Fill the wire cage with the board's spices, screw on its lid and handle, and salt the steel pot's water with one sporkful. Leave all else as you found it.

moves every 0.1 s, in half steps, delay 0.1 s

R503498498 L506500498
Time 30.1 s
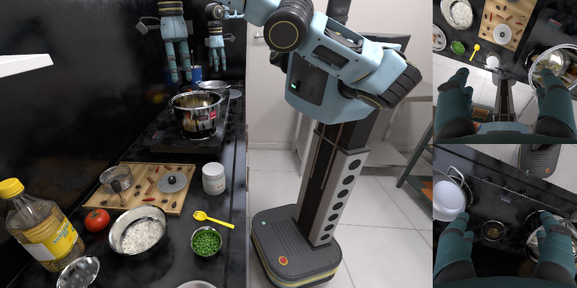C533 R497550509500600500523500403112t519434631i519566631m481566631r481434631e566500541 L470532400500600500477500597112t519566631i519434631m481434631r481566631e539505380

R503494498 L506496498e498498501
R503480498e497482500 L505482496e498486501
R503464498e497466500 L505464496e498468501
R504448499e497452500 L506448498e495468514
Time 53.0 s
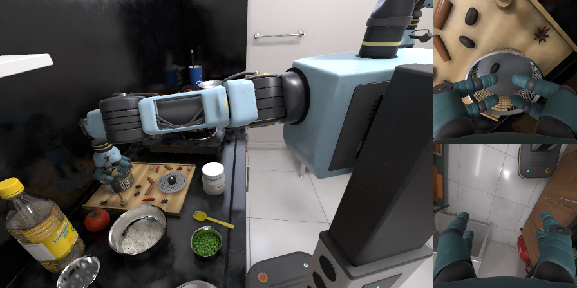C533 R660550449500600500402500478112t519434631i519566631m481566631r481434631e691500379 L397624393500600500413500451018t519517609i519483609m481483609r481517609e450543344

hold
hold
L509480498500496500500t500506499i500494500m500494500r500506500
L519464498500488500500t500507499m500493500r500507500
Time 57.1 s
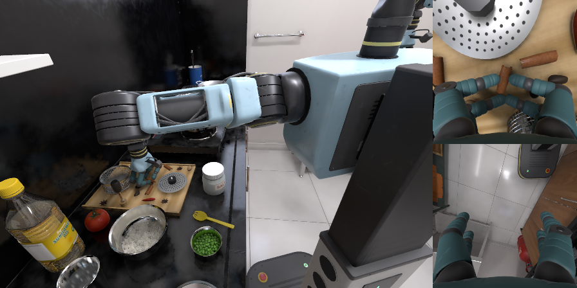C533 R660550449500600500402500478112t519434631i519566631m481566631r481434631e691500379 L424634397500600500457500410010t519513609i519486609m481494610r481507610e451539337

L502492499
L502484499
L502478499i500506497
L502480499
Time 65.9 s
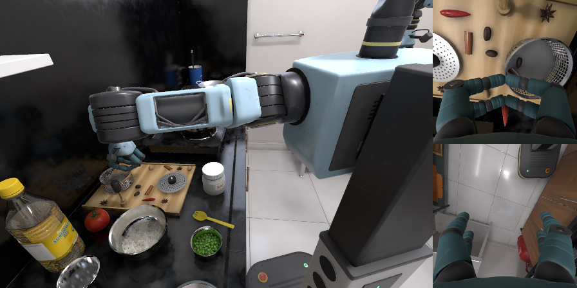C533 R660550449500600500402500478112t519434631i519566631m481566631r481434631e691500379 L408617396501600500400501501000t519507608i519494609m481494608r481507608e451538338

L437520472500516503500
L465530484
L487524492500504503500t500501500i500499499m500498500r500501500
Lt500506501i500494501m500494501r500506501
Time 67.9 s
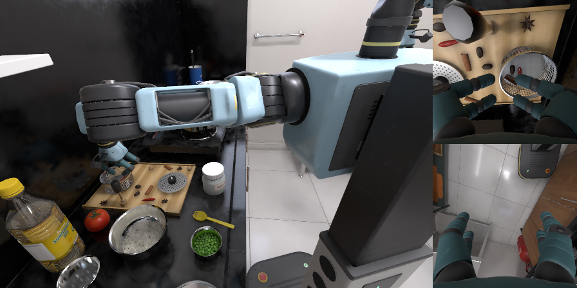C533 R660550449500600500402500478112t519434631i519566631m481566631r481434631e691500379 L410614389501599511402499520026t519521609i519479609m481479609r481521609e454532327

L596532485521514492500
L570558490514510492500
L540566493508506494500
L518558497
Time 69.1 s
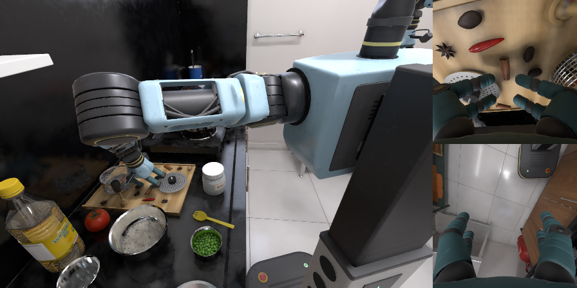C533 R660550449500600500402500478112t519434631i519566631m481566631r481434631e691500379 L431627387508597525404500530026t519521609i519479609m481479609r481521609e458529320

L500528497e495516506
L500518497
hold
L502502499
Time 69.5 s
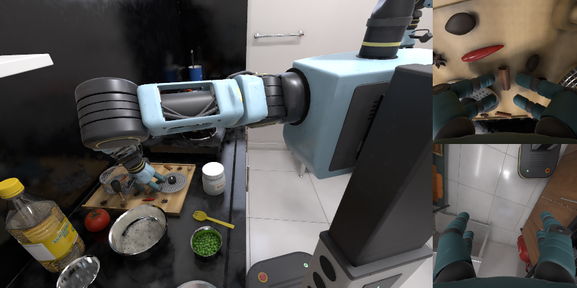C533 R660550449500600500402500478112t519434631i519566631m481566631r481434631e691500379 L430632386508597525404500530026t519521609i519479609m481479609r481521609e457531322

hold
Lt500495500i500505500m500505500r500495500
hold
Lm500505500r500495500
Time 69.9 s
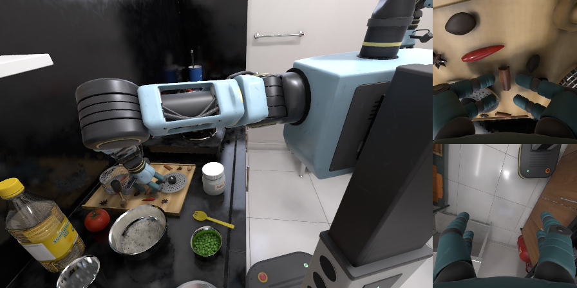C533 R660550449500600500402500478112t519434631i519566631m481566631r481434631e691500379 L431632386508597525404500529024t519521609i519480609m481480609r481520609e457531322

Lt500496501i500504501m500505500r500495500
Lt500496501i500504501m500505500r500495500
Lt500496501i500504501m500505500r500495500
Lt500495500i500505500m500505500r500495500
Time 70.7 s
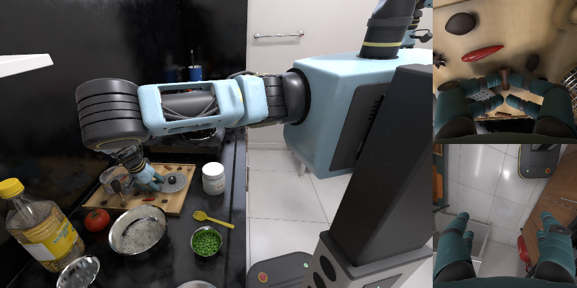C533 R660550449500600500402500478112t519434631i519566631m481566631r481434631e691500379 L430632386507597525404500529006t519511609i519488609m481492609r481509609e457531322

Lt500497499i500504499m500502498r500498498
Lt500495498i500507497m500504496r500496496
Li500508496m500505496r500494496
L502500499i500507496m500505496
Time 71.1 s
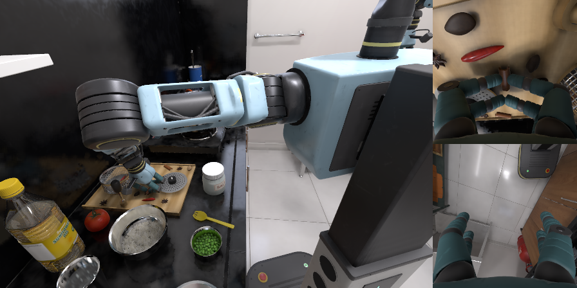C533 R660550449500600500402500478112t519434631i519566631m481566631r481434631e691500379 L431632386508597525404500529005t519510608i519489608m481494608r481507608e457531322

L502494499t500496498
L502486499r500496497
L502480499
L502480499
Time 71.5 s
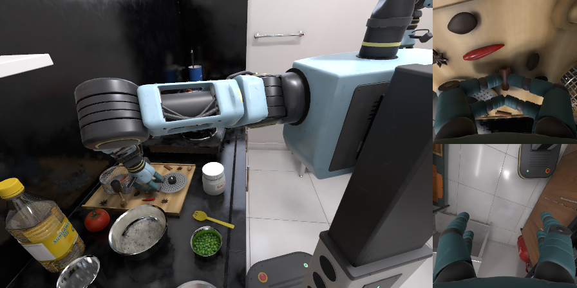C533 R660550449500600500402500478112t519434631i519566631m481566631r481434631e691500379 L431631386508597525404500530004t519510609i519489609m481494608r481506608e457531321

L502486499
hold
hold
hold
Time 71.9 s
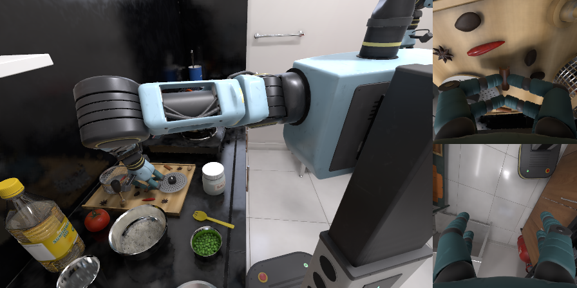C533 R660550449500600500402500478112t519434631i519566631m481566631r481434631e691500379 L431629386508597525404500530004t519510609i519489609m481494608r481506608e458530320

L502476499
L497450500
L480426503497510502500
L457420509492524506500
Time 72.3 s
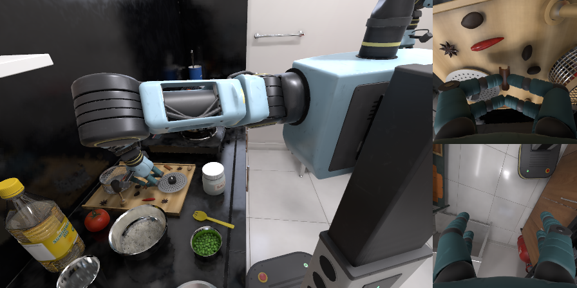C533 R660550449500600500402500478112t519434631i519566631m481566631r481434631e691500379 L430624387508597525405500530004t519510609i519489609m481494608r481506608e459528319

L425442516486540511500
L398472524481554514500
L382492528479562516500
L382502528478562517500
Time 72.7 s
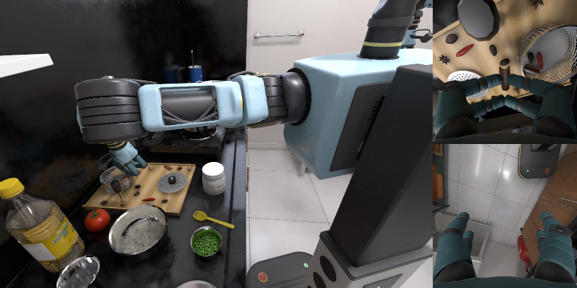C533 R660550449500600500402500478112t519434631i519566631m481566631r481434631e691500379 L416614389506599514416498554004t519510609i519489609m481494608r481506607e456530324

L401516524481552514500
L426532515484540512500
L458544507492524509500
L481548502t500497498i500505497m500503498r500497498
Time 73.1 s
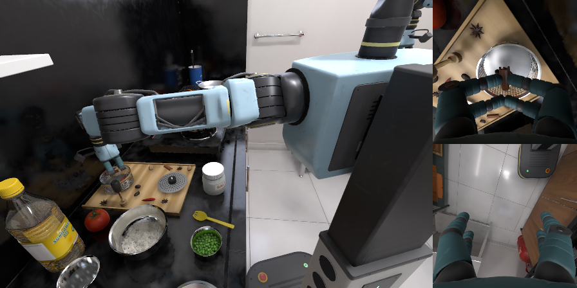C533 R660550449500600500402500478112t519434631i519566631m481566631r481434631e691500379 L398618393502600501437501577004t519510609i519489609m481494608r481506607e451540340

L496534501t500499499i500502499m500501499r500499499
Lt500501500i500499500m500499500r500501500
L502502499t500503500i500497500m500497500r500503500
Lt500505500i500495500m500495500r500505500
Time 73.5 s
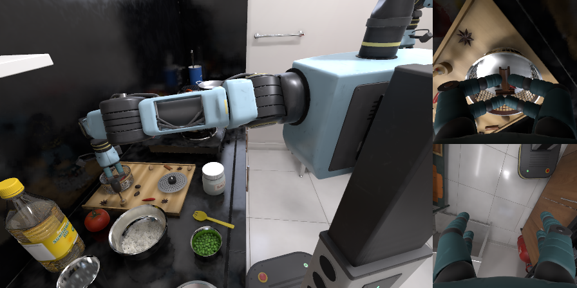C533 R660550449500600500402500478112t519434631i519566631m481566631r481434631e691500379 L397623393500600500439500579007t519511609i519488609m481493608r481507608e450543345

Lt500508500i500492500m500490501r500510501
Lt500505500i500495500
Lm500493501r500507501
hold
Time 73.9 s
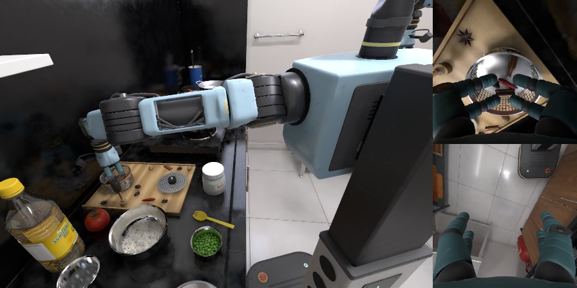C533 R660550449500600500402500478112t519434631i519566631m481566631r481434631e691500379 L397623393500600500439500579020t519518609i519482609m481484609r481516609e450543344

hold
hold
L502478499
L502454499
L508424497500504500500
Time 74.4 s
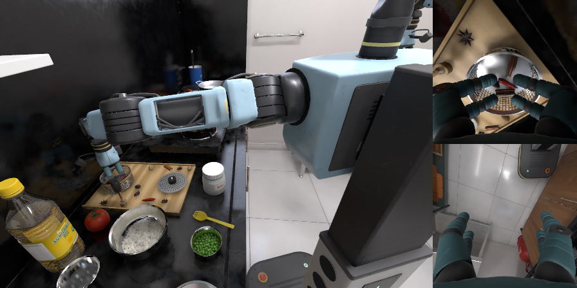C533 R660550449500600500402500478112t519434631i519566631m481566631r481434631e691500379 L397622393500600500439500579020t519518609i519482609m481482609r481518609e450543344

L518408494500510500500t500501500i500499500m500499500r500501500
L546410488500526500500
L574430482500544500500
L598464477500558500500m500499500r500501500e521464427
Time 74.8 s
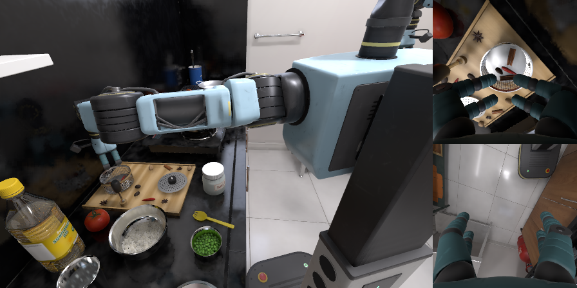C533 R660550449500600500402500478112t519434631i519566631m481566631r481434631e691500379 L400608393500600500444499583022t519519609i519481609m481482609r481519609e451537337

L605502477499562498500e522474436
L590546480499554498500e516486458
L566580485499540498500e505500486
L538598491500522497500
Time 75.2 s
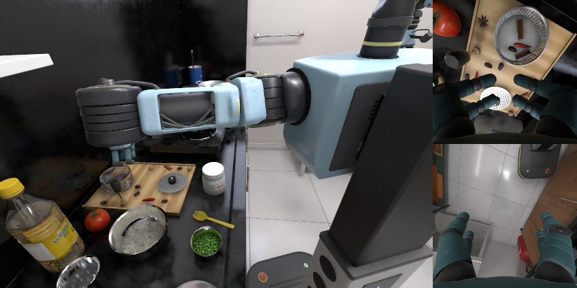C533 R660550449500600500402500478112t519434631i519566631m481566631r481434631e691500379 L417606389498600500477499597022t519519609i519481609m481481609r481519609e455532325

L516600495500510497500
L505584496
L503562498
L503534498
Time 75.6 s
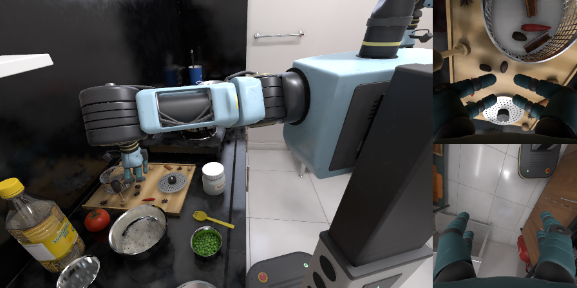C533 R660550449500600500402500478112t519434631i519566631m481566631r481434631e691500379 L421624388500600500487500599022t519519609i519481609m481481609r481519609e454534328

hold
hold
hold
hold
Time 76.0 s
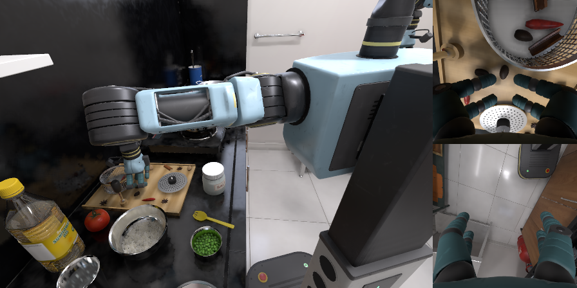C533 R660550449500600500402500478112t519434631i519566631m481566631r481434631e691500379 L422628388500600500487500599022t519519609i519481609m481481609r481519609e453535330

L499508496500508500500t500501500i500499500m500499500r500501500
L498518494500514500500
L499524496500512500500
L499524498
L500516497500502500500
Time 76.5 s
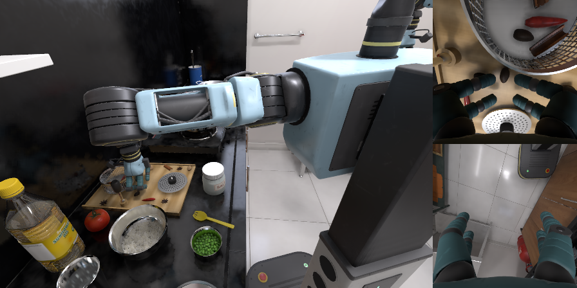C533 R660550449500600500402500478112t519434631i519566631m481566631r481434631e691500379 L421631388500600500493500600024t519520609i519480609m481480610r481520609e453536331

L502508499
hold
hold
Lt500495500i500505500m500506500r500495500
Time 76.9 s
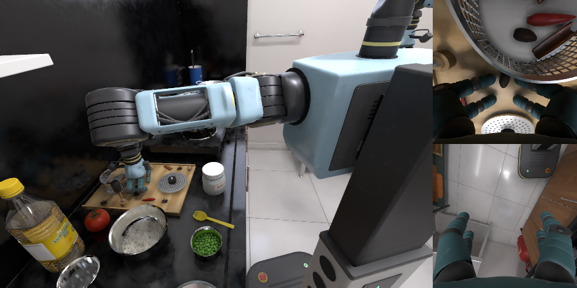C533 R660550449500600500402500478112t519434631i519566631m481566631r481434631e691500379 L421634388500600500494500600024t519520609i519480609m481480610r481520609e452536332

hold
Lt500495500i500505500r500495500
Lt500495500i500505500m500506500r500495500
Lt500495500i500505500m500505500r500495500
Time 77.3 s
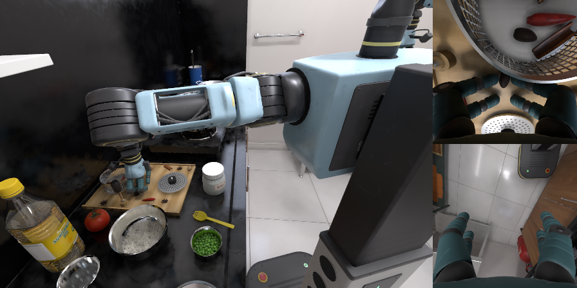C533 R660550449500600500402500478112t519434631i519566631m481566631r481434631e691500379 L421634388500600500494500600014t519515609i519485609m481485610r481516609e452536332

Lt500495500i500505500m500505500r500495500
Lt500501500i500500499m500506500r500495500
Li500500499m500505500r500495500
Lm500505500r500495500
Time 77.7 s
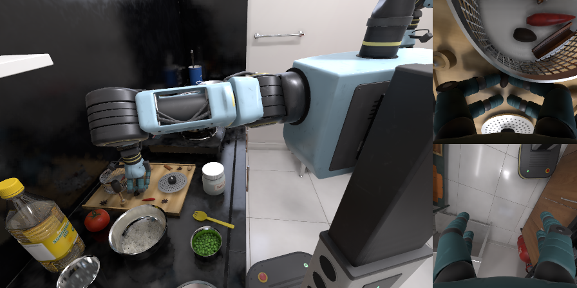C533 R660550449500600500402500478112t519434631i519566631m481566631r481434631e691500379 L421633388500600500494500600010t519513610i519486610m481491610r481510609e453536332

Lr500495500
Lt500496498i500505497m500503497r500497497
Lt500494496i500509494m500507493r500494494
Lt500495497i500507496m500505495r500496495
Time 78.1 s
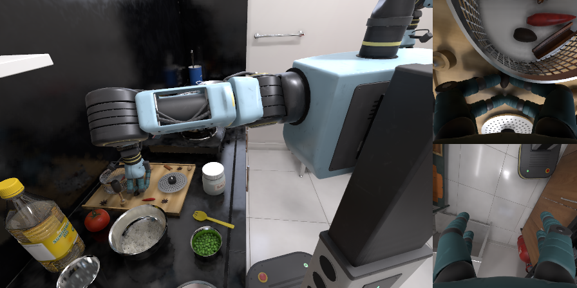C533 R660550449500600500402500478112t519434631i519566631m481566631r481434631e691500379 L421633388500600500494500600008t519512609i519488608m481494609r481507609e452536332

L502498499t500497499i500504499r500496497
Lm500505497r500496497
L502496499t500497499i500504498r500495497
L500496497i500505497m500506496
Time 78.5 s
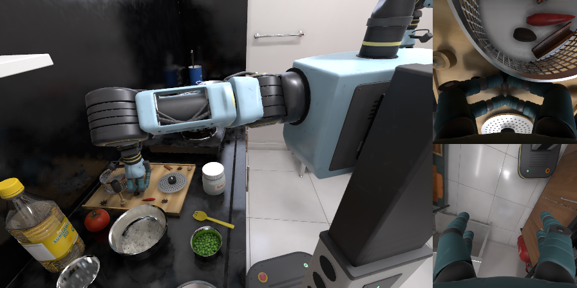C533 R660550449500600500402500478112t519434631i519566631m481566631r481434631e691500379 L421633388500600500494500600004t519510608i519490608m481495608r481506608e453536332

L499496498t500496498r500494496
L500494500i500506497
L502484499m500507496
L502478499i500507496r500493496
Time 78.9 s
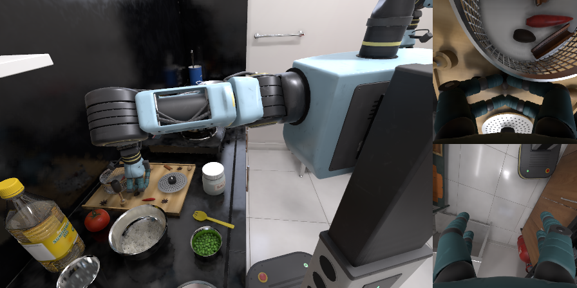C533 R660550449500600500402500478112t519434631i519566631m481566631r481434631e691500379 L421632388500600500494500600004t519510608i519490608m481495608r481506608e453536332

L502480499i500507495m500507495
Lt500495497r500493495
Li500508494m500508494
Lr500492494
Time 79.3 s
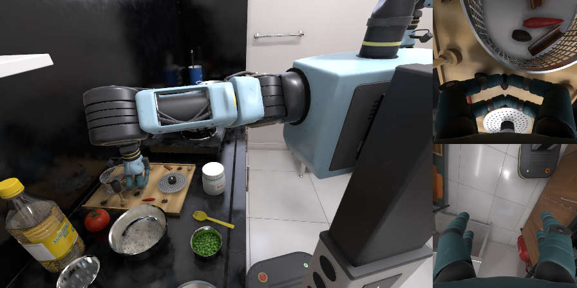C533 R660550449500600500402500478112t519434631i519566631m481566631r481434631e691500379 L421630388500600500494500600004t519510608i519490609m481495609r481506608e453535330

hold
L502496499
L502476499
L502450499
L502420499
L500398497
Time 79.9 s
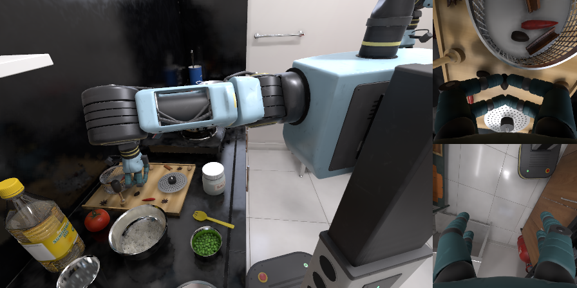C533 R660550449500600500402500478112t519434631i519566631m481566631r481434631e691500379 L421626388500600500494500600004t519510608i519490609m481495609r481506608e454534329

L496384501500494500500t500494496i500510493m500509493r500491493
L482382506500486500500i500510492m500510492r500490492e508494481
L454400515500464500500
L422426523499442498500
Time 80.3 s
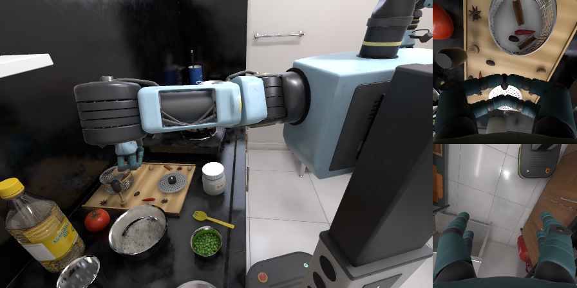C533 R660550449500600500402500478112t519434631i519566631m481566631r481434631e691500379 L420606388499600500490500600004t519510608i519490609m481495608r481506608e456530324

L400466530499426498500
L395498533500422500500
L413530527500434500500
L437548519501450502500
